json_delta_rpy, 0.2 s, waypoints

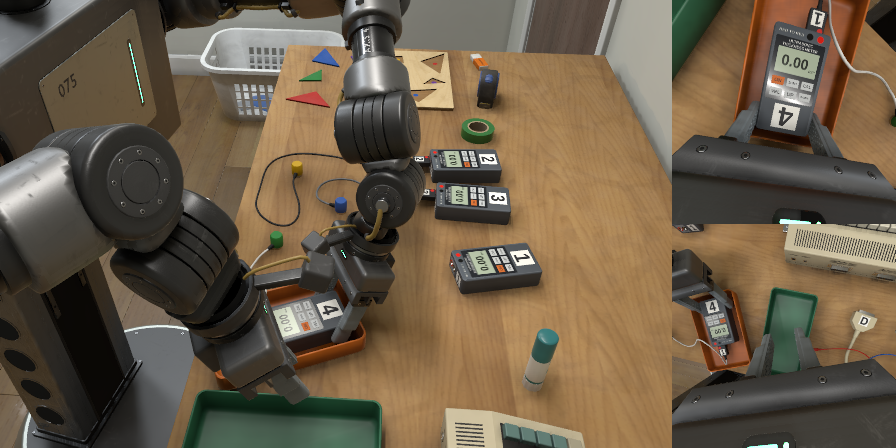R 476 -282 165, 30 22 -93, 58 -82 0, 30. L 462 -80 24, -30 -21 -93, -58 81 0, 65. Camera 620 -625 686, -20 72 -66, 96 27 0

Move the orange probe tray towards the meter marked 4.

{"right": {"position": {"x": -0.2, "y": 0.0, "z": 0.1}, "rotation": {"roll": -0.2, "pitch": 0.0, "yaw": -0.4}}, "left": {"position": {"x": -0.2, "y": 0.0, "z": 0.7}, "rotation": {"roll": -0.1, "pitch": 0.2, "yaw": 0.0}, "grip": 0.71}}
